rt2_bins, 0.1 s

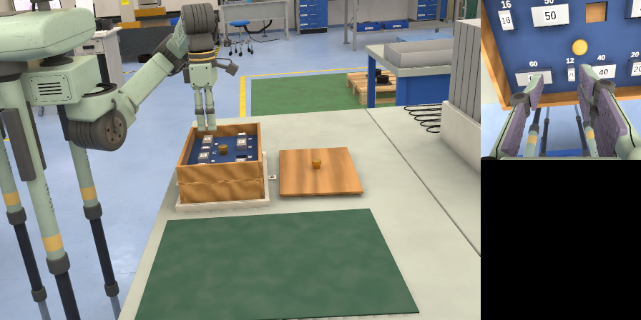R 518 -27 1005, 0 -2 -100, -9 -100 2, 44. Base. Camera 654 -1160 1357, -5 92 -38, 100 3 -8

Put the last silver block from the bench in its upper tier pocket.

0 132 146 127 128 128 123 162 128 128 128
